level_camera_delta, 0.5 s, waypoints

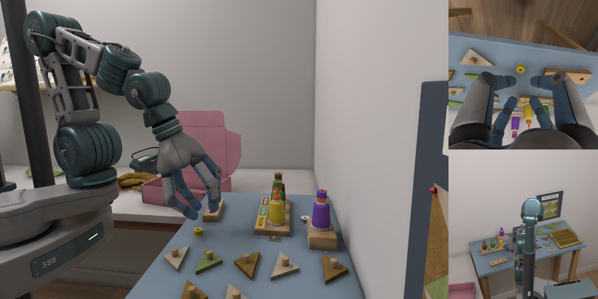R -54 234 592, 37 93 -2, 71 -27 66, 44, tips 0 -32 158, 32 0 157, 0 32 158, -31 0 157. Base. Camera 301, -1 20 98, 100 5 0

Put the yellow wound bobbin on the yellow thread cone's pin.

R491507494500500501501t500500500i500500500m500500500r500500500 B500500500
